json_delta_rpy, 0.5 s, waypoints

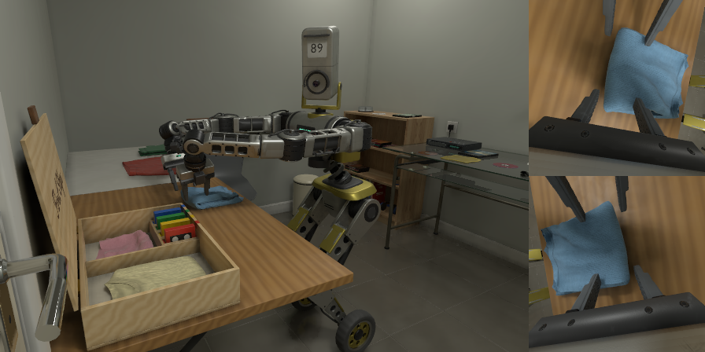R 585 -84 51, -10 40 -91, 99 -3 -12, 59. L 586 35 53, -12 -39 -91, -99 3 12, 61. Base. Camera 950 1094 423, -49 -83 -27, -86 51 1

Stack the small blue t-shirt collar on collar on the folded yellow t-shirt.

{"right": {"position": {"x": -2.1, "y": 2.5, "z": -26.0}, "rotation": {"roll": 0.0, "pitch": 0.0, "yaw": -0.5}}, "left": {"position": {"x": -0.5, "y": -0.9, "z": -26.1}, "rotation": {"roll": 0.4, "pitch": -0.6, "yaw": 0.0}}, "base": {"forward": 0.2, "left": 0.0, "turn_left": 0.0}}
